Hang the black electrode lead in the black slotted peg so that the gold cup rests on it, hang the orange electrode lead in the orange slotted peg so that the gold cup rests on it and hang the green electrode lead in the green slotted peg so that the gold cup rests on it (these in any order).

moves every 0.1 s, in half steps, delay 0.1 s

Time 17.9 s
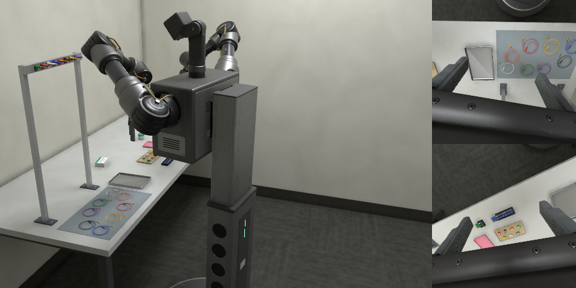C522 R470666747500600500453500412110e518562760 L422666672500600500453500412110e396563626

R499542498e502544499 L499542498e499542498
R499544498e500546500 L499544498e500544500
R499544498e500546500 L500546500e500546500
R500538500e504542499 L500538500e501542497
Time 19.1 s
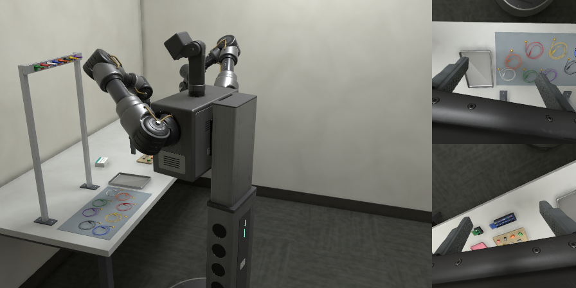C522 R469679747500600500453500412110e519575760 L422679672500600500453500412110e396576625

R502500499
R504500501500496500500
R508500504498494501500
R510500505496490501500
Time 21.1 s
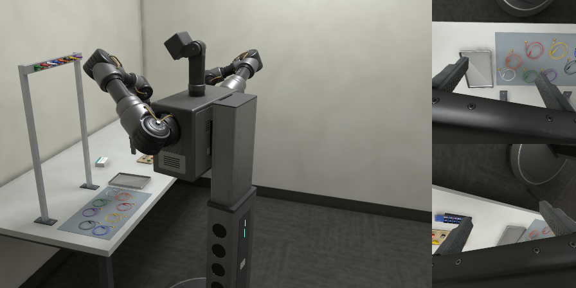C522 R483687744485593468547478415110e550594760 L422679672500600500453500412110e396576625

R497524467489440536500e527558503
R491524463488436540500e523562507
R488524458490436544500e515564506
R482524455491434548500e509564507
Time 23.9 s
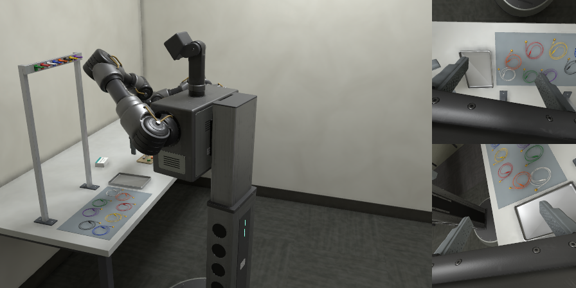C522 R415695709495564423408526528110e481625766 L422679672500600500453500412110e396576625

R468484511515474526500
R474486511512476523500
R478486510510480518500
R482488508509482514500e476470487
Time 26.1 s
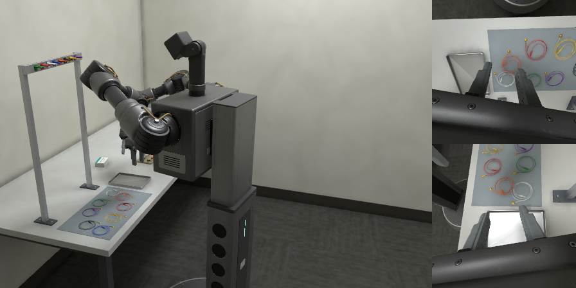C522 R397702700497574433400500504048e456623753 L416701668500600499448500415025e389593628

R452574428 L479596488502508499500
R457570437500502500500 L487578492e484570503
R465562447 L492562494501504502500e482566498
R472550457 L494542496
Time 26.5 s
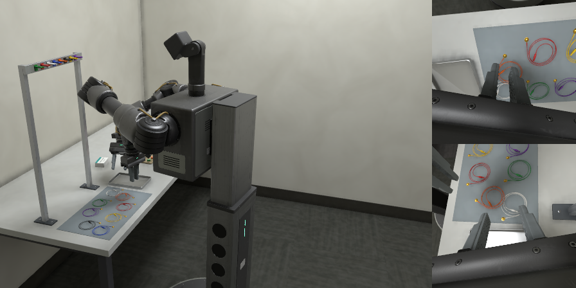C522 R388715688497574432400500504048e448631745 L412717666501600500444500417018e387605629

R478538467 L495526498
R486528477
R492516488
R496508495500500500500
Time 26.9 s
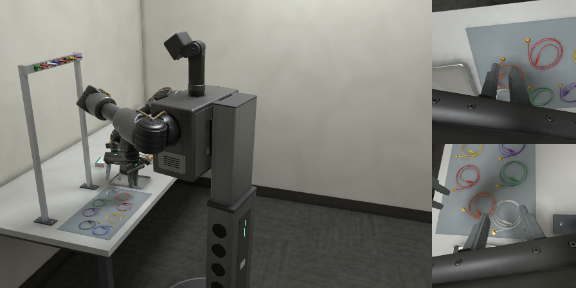C522 R384723681497574432400500505048e442638738 L411724666500600500444500417018e385612629

L502500499
hold
hold
hold
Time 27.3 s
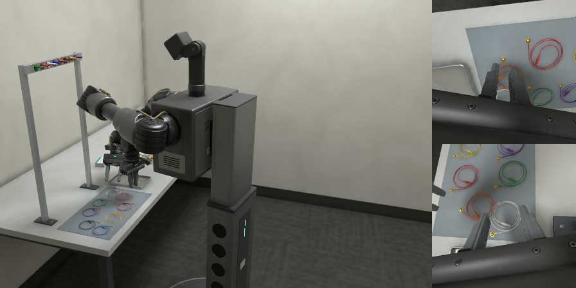C522 R383724680497574432400500504048e441639736 L411724666500600500444500417018e385612629

R501504497 L500506500
R502512495 L500514500
R504526492500504500500 L498530501
R501536491501506502500 L498542501
R499542492501508502500 L500552500500502500500
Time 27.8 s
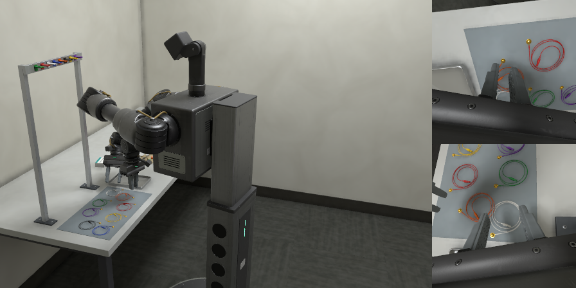C522 R384727679497574432400500505048e441641736 L411726666500600500444500417018e385614630

R499540492501508502500 L500550500e499552503
R501534496 L500542500e497550497
R501526497 L500530500e496540495
R498516501 L500518500500500500500e499522498
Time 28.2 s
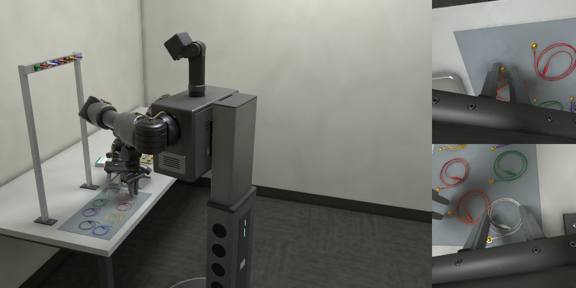C522 R384735678493574433401500510048e442647735 L411736666500600500443500418018e385624630

R502512499 L500514500e499516498
R500506500
hold
hold
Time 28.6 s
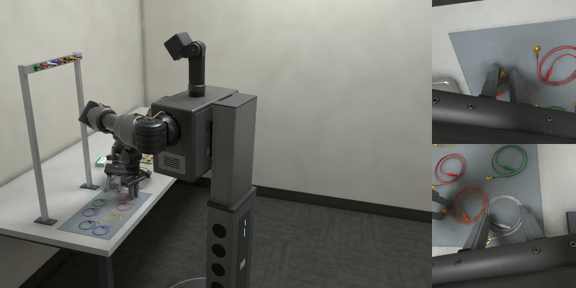C522 R383737678493574433401499510048e442648734 L411739666500600500443500418017e385627630

hold
L500500500500500500497
hold
hold
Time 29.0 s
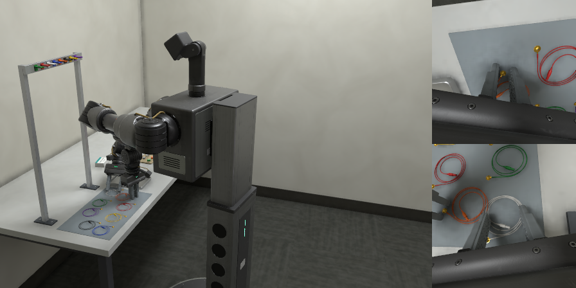C522 R383737678493574433401499510048e442648734 L411739666500600500443500418014e385627630

L500500500500500500497
hold
L500500500500500500497
hold
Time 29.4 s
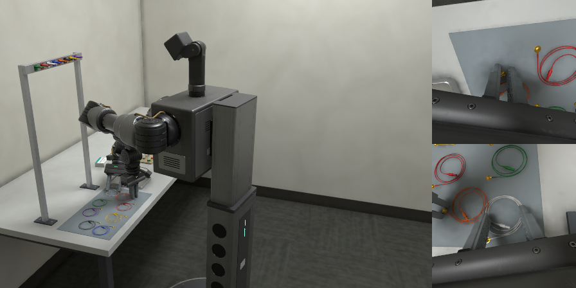C522 R383737678493574433401499510048e442648734 L411739666500600500443500418009e385627630

L500500500500500500497
hold
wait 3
L499494498
L499482498
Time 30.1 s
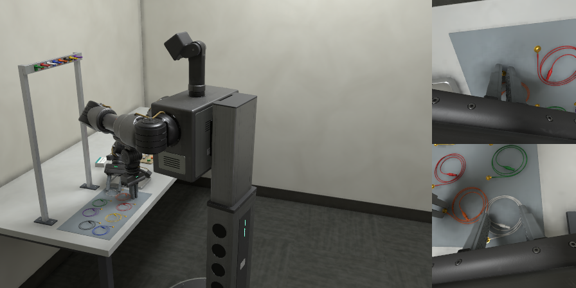C522 R383737678493574433401499510048e442648734 L411739666500600500443500418008e385627630

L497464497500498500500
L495448498500494500500
L490432497500480500500
L488420496500464500500
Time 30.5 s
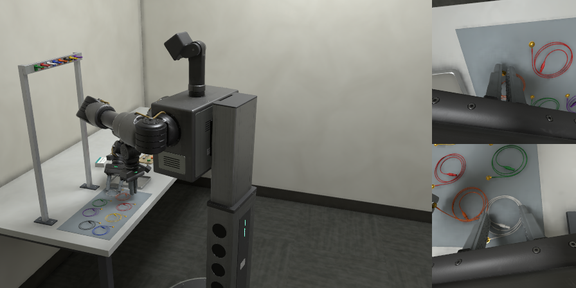C522 R383737678493574433401499510048e442648734 L410731666500600500445500416008e384622628

L485412494499448498500
L481410494499440498500
L479408495500434500500
L477410493498434501500
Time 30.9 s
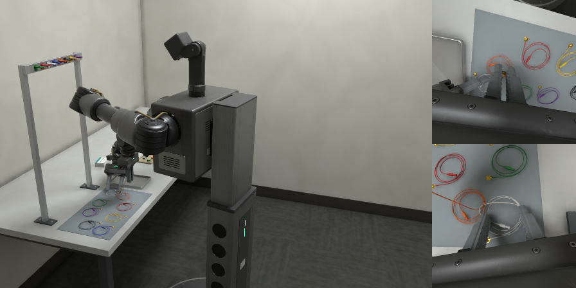C522 R383737678493574433401499510048e442648734 L407714664500600500478500402008e380611623

L477410493498434501500
L474408492499432498500
L473410495500432500500
L472412493500434500500
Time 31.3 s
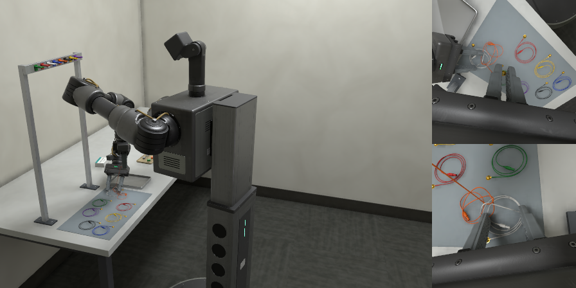C522 R383737678493574433401499510048e442648734 L402696663500600500524500403008e377599616

L473412495498434501500
L471410495500434500500
L469410496502434506500e513428470
L468410492506436513500e524416471
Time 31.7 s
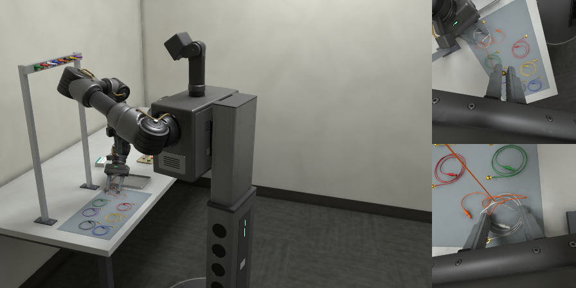C522 R383737678493574433401499510048e442648734 L397678662500600500564500423008e376589609

L470410493510438522500e531414474
L470408491515438526500e541410473
L468406492522440533500e547410471
L468406492530442536500e557408470
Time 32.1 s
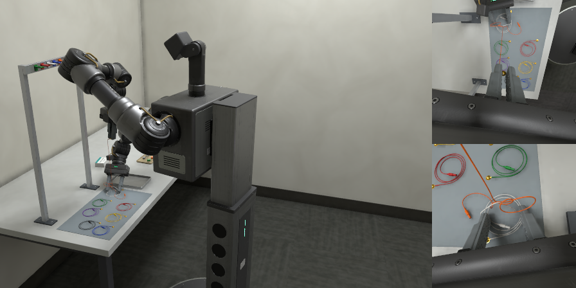C522 R383737678493574433401499510048e442648734 L390658661480598507590521462008e384568602

L468406492536444536500e561412468
L467404490540446535500e562418466
L469404490545448533500e567422462
L471402489551450531500e567430460
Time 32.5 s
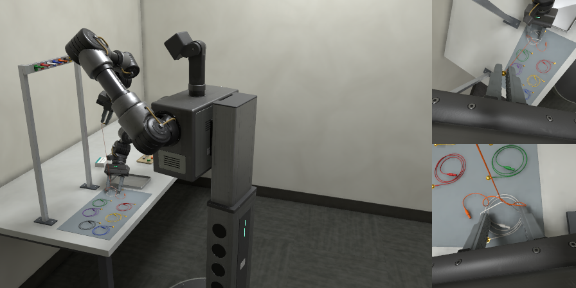C522 R383737678493574433401499510048e442648734 L383639659453586520588547506008e396552595

R500500500 L473400488558452527500e555442458
L474400486561456523500e543456458
L472402486564462520500e542460456
L474404486568466519500e559456456
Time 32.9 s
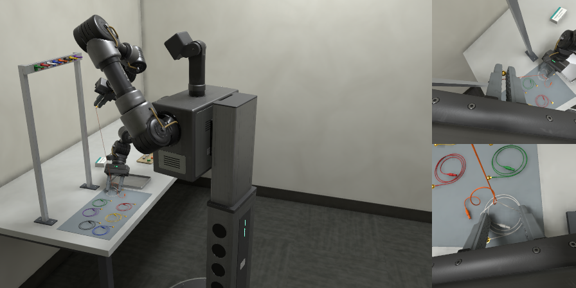C522 R383737678493574433401499510048e442648734 L379622657435568532574549546008e403544588

L476402485571470516500e559458456
L480400484575474514500e550468460
L481402483578480511500
L479404482579484509500
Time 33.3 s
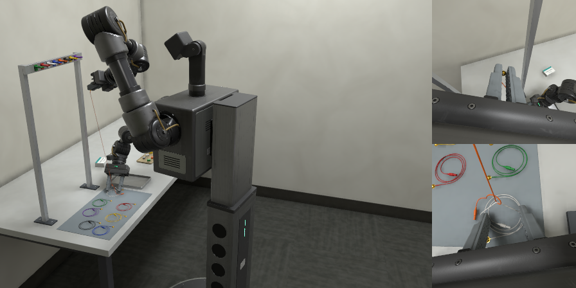C522 R384737678493574433401499510048e442648734 L374600653420538547557520580008e414535577

L479404482578490505500
L481404483573494504500
L483406482560498507497e510492456
L487426487536500507500e506496462
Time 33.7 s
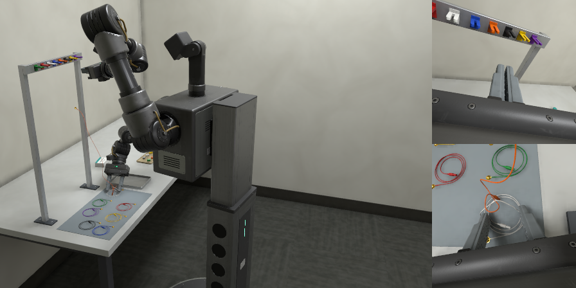C522 R384737678493574433401499510048e442648734 L371583650417513555553483583002e416534571

L494460494e500498477
Le498498494
hold
R500500500 L501500502500500500500
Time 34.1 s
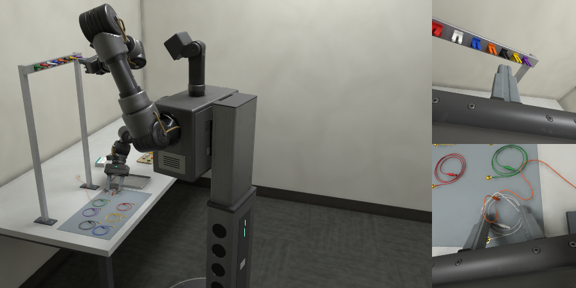C522 R383737678493574433401499510048e442648734 L369576649417505556553476581000e416533566

hold
hold
hold
hold
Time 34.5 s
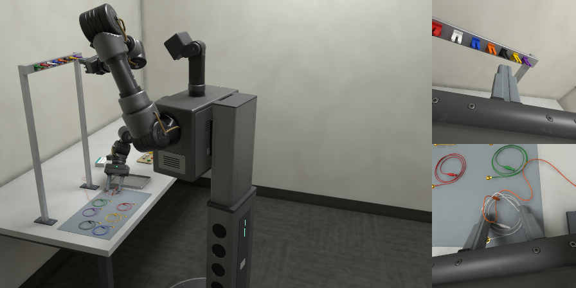C522 R383737678493574433401499510048e442648734 L369576649417505556553476581000e416533566

L500500500
hold
hold
hold
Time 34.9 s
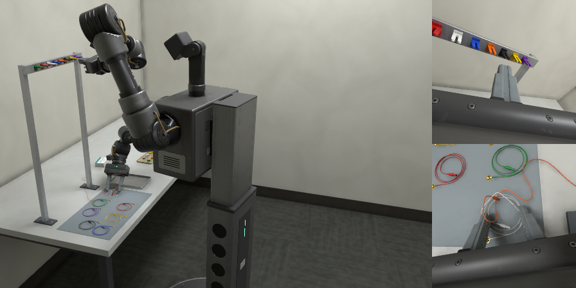C522 R383737678493574433401499510048e442648734 L369576649417505556553476581000e416533566

hold
hold
L500508500500500500518
L500518500
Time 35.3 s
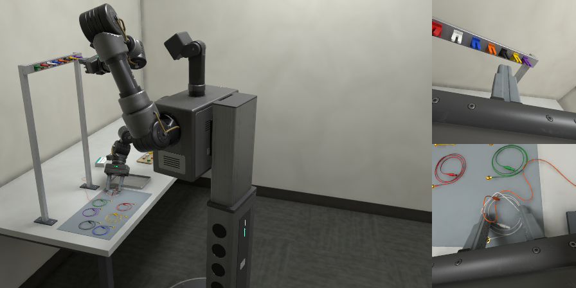C522 R383737678493574433401499510048e442648734 L369576649417505556553476581000e416533566

L501536502e518496534
L501552502e531492553
L501572502496502499500e524500570
L501592504490506497500e500510574
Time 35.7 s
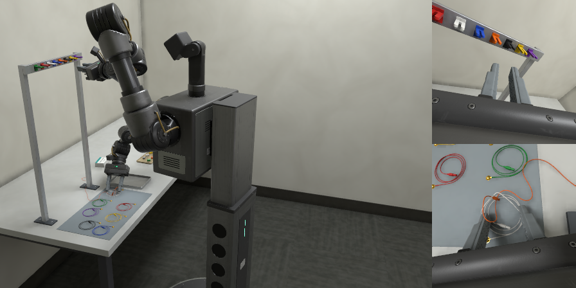C522 R384737678493574433401499510048e442648734 L369586649418506556554476581018e420533576

L499612504478514491500e447526537
L497624503465522485500e401540483
L494628502455530480500e354564426
L497626503450536479500e338590397
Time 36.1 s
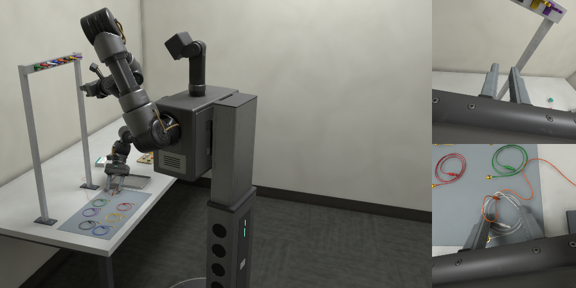C522 R384737678493574433401499510048e442648734 L369606651425521562561486578018e411537580

L500626506448540478500
L501626508445540477500
L502624512445540477500
L505624513445540477500e432584486
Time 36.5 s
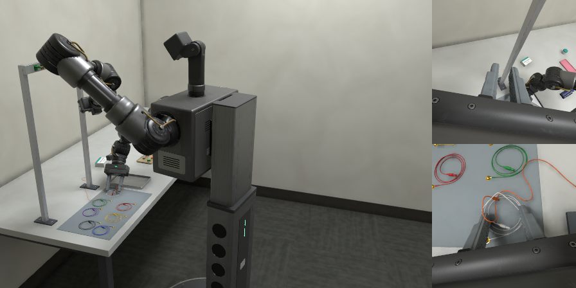C522 R383737678493574433401499510048e442648734 L369631652446554565578502563018e383556563

L504624511445540477500e450568515
L502626512445538477500e461560541
L502626512445538477500e467558564
L502626512445538477500e476556584
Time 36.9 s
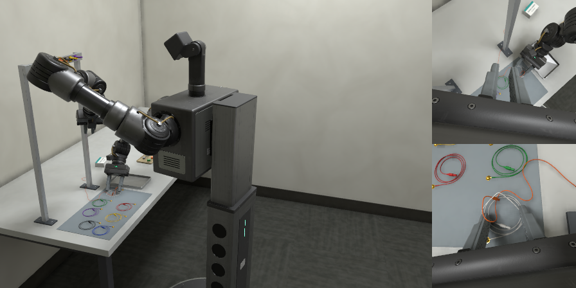C522 R383737678493574433401499510048e442648734 L369656654472582550592508539018e371571565

L503630514446538478500e485558605
L503632516450534479500e494564616
L502636518461528484500
L501638521473520488500
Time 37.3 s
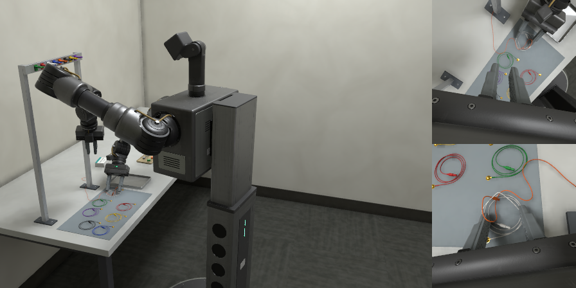C522 R383737678493574433401499510048e442648734 L370682657495598521599503513018e368583585

L501636521485510494500
L501632521
L501618521
L501604521
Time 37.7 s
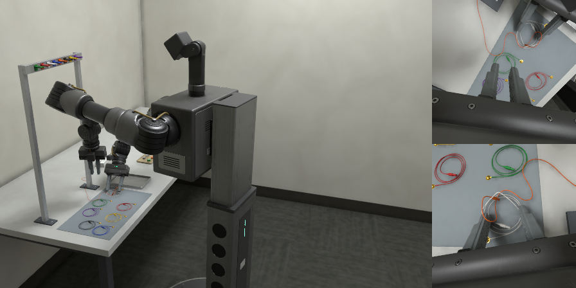C522 R383737678493574433401499510048e442648734 L370711662500599511600499506018e367606603

L500582519
L500564517
L500542513
L501526508
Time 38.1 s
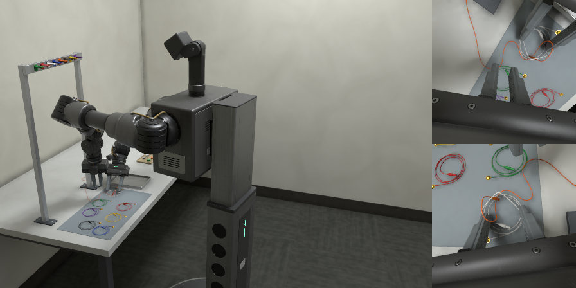C522 R383737678493574433401499510048e442648734 L370725665500599512600500506018e369617608

L499512504
hold
hold
hold
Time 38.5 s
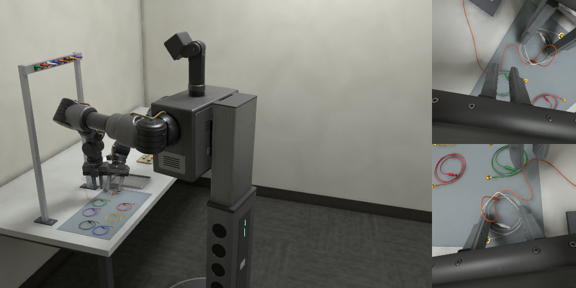C522 R383737678493574433401499510048e442648734 L370727666499599512600500506018e369619608

L500504500
L500512500
R500502500 L499524503500498500500
L498534505500494500500e501540504
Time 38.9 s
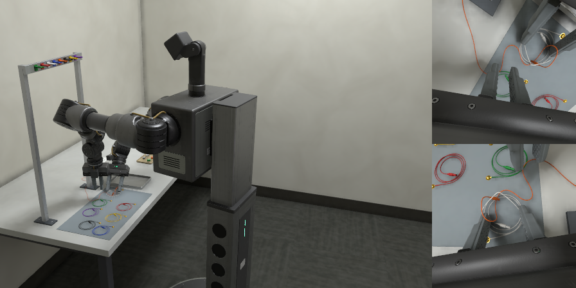C522 R383737678493574433401499510048e442648734 L370728666499599512600500506018e369620609

L498540507501492502500e501552497
R500502500 L499540504503490501500
L499532503
L498524501500496500500
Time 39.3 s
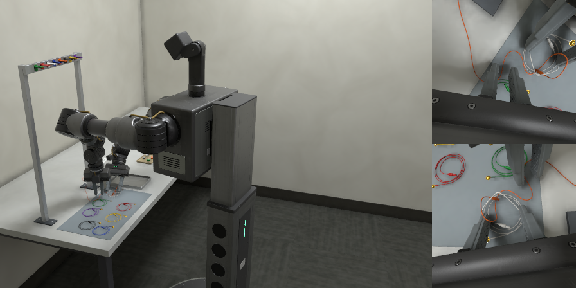C522 R383737678493574433401499510048e442648734 L370736667498599513599500512018e369628609

L499516503
L499510503
L500506500
hold
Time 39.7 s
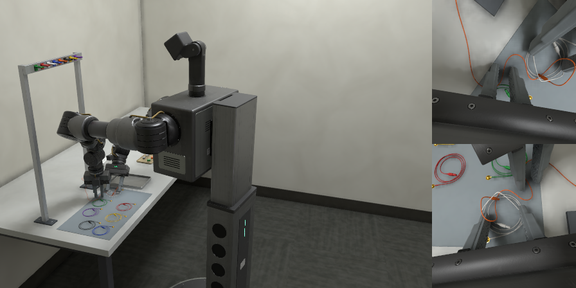C522 R383737678493574433401499510048e442648734 L370739667498599512599500513018e370631610

L499500498500500500497
hold
hold
L500500500500500500497
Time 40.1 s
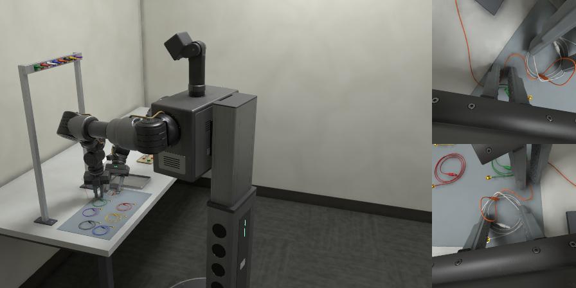C522 R383737678493574433401499510048e442648734 L370739667498599512599500513015e370631609

hold
L500500500500500500497
hold
L500500500500500500497
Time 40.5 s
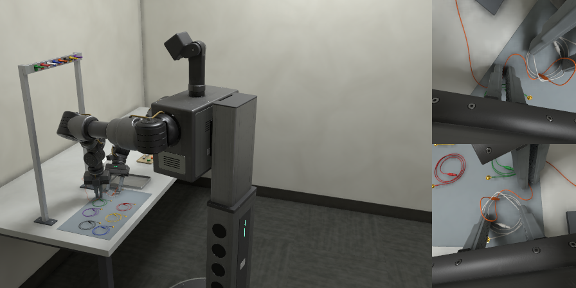C522 R383737678493574433401499510048e442648734 L370739667498599512599500513008e370631609

hold
L500500500500500500497
hold
hold
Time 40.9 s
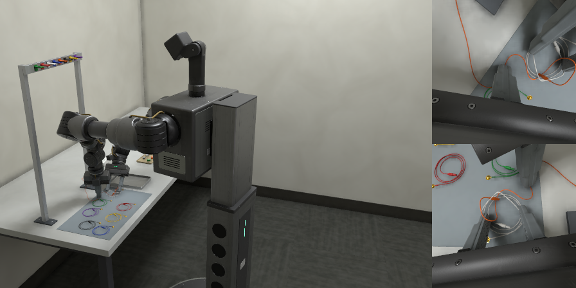C522 R383737678493574433401499510048e442648734 L370738667498599512599500513000e370631609

hold
hold
L501496496
L502490489
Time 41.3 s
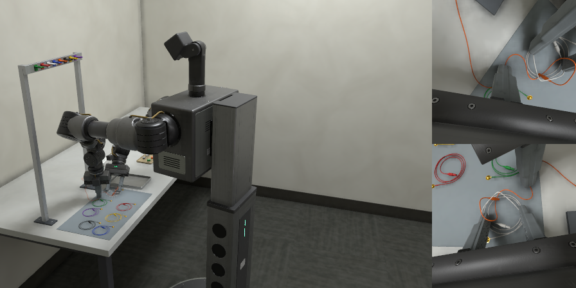C522 R383737678493574433401499510048e442648734 L370738667498599512599500513000e370631609

L505482477
L506478468
L508474461
L510474461
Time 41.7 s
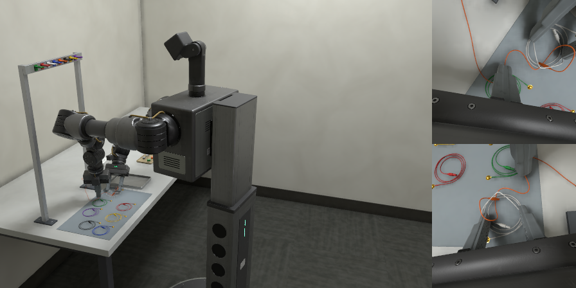C522 R383737678493574433401499510048e442648734 L371734661498599512599500513000e367627604

L511476458
L511476458
L511478458
L511478458
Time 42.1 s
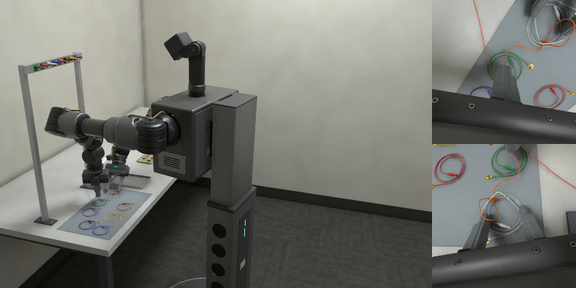C522 R383737678493574433401499510048e442648734 L373729653498599513599500513000e363623597

L510478456
L510480456
L510480456
L510480456
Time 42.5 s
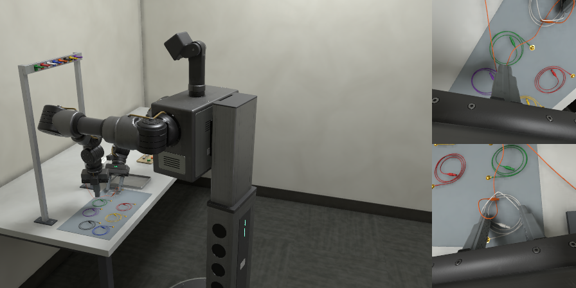C522 R383737678493574433401499510048e442648734 L375726645498599513599500513000e361620591

L512480456
L512482456
L512482456
L511484458e494480464
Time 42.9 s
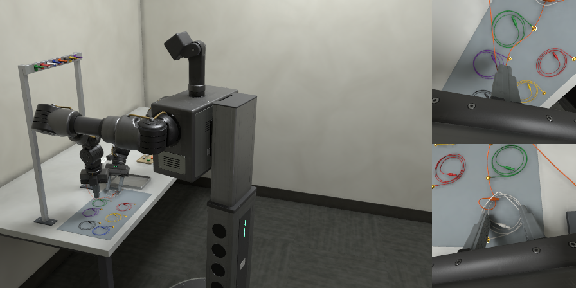C522 R383737678493574433401499510048e442648734 L377722635498599513599500513000e359616581

L508488468e496482476
L505492477
hold
hold
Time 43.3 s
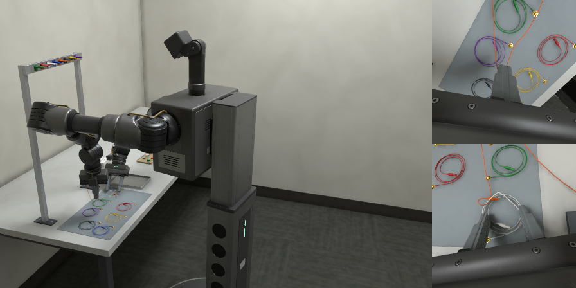C522 R383737678493574433401499510048e442648733 L379720630498599513599500513000e358613578

hold
L500498500
hold
hold
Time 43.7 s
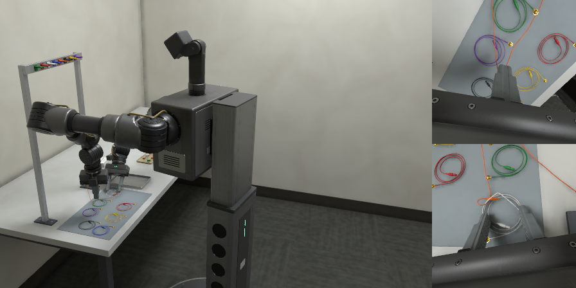C522 R383737678493574433401499510048e442648733 L379720630498599512599500513000e358613578

hold
hold
hold
hold
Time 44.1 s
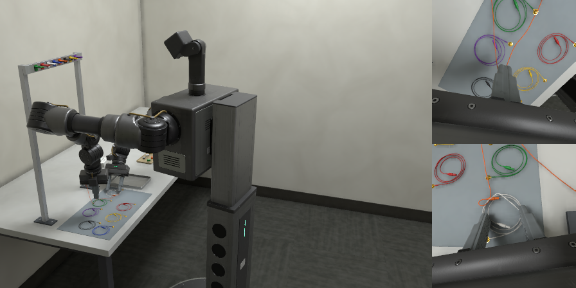C522 R383737678493574433401499510048e442648733 L379719630498599512599500513000e358613578

hold
hold
hold
hold
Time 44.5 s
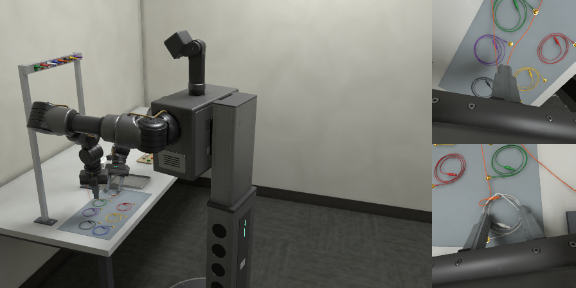C522 R383737678493574433401499510048e442648733 L379719630498599512599500513000e358613578

hold
hold
hold
hold
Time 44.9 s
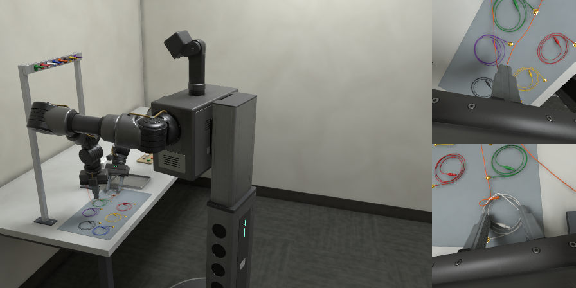C522 R383737678493574433401499510048e442648733 L379719630498599512599500513000e358613578

hold
hold
hold
hold
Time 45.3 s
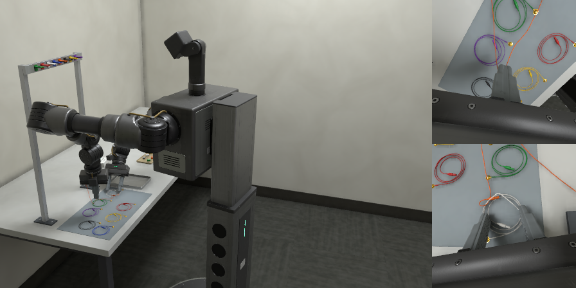C522 R383737678493574433401499510048e442648733 L379719630498599512599500513000e358613578

hold
hold
hold
hold
